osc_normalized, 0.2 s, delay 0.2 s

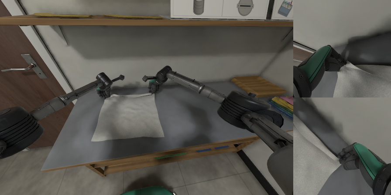R 676 -148 830, -8 -1 -100, 98 18 -8, 0, tips 17 49 120, 29 54 125, 4 53 124, -13 49 121, -27 51 109. L 700 168 813, 2 2 -100, -88 -47 -2, 0, tips 12 -49 122, 21 -46 124, 2 -49 124, -13 -47 121, -28 -49 109. Base. Head -9 34. Camera 150 -13 1281, 73 -12 -68, -15 -99 2

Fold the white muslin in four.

[0.000, 0.000, 0.000, 0.000, 0.000, 0.000, 1.00, 0.000, 0.000, 0.000, 0.000, 0.000, 0.000, 0.000, 0.000, 0.000, 0.000, 0.000, 0.000, 0.000, 0.000, 0.000, -0.008, 0.001, 0.027, 0.000, -0.002, -0.026, 1.00, 0.000, 0.000, 0.000, 0.000, 0.000, 0.000, 0.000, 0.000, 0.000, 0.000, 0.000, 0.000, 0.000, 0.000, 0.000, 0.000, 0.000, 0.000, 0.000, 0.000]
